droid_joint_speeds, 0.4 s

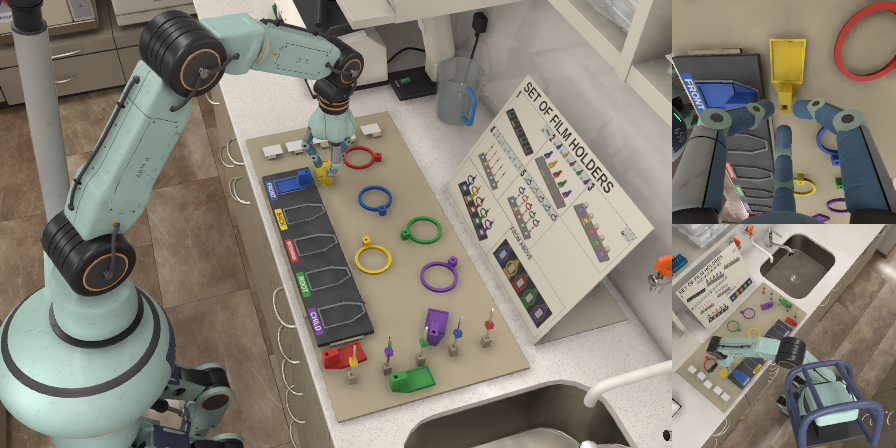R joints -23 23 91 -2 62 56, 442 199 66, -10 0 -100, 84 -54 -8, 23, tips 0 -20 147, 16 9 146, -17 10 147. Torso joints 225. Base. Camera 145 -868 1086, 19 65 -74, 96 -29 -1

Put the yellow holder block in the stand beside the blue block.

[0.00, 0.07, 0.07, 0.00, -0.14, 0.00, 0.88, 0.000, 0.013, 0.000, -0.010, -0.006, 0.000, 0.013, -0.008, 0.000, 0.000, 0.000, 0.000, 0.000]
